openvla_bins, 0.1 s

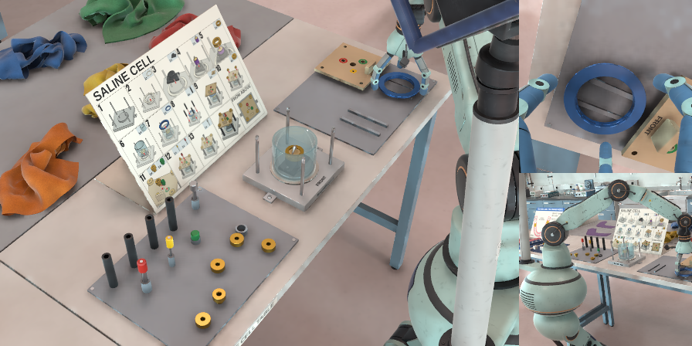R 364 -243 1764, 1 71 70, -76 -45 47, 124, tips 0 -70 147, 61 35 146, -61 35 147. Base. Camera 1100, -1 -71 -70

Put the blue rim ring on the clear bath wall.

128 131 130 128 128 128 224 128 128 128 128 128 128 128 128 128 128 128 128
